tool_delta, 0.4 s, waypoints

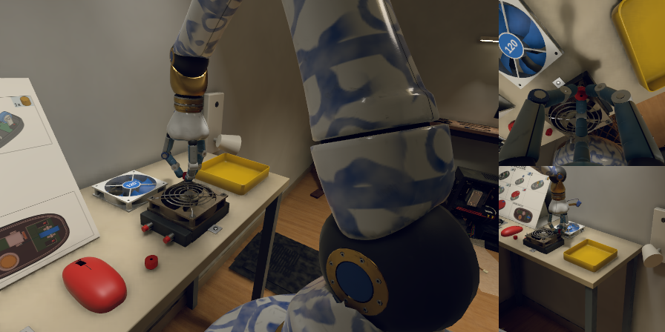R -116 268 559, 0 100 0, 100 0 -6, 14, tips 0 -16 145, 12 7 145, -13 7 146. Base. Camera 342, 4 38 92, 99 -11 0

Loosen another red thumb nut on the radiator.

R500500499500500391486t500508497i489493494m512494494 B500500500
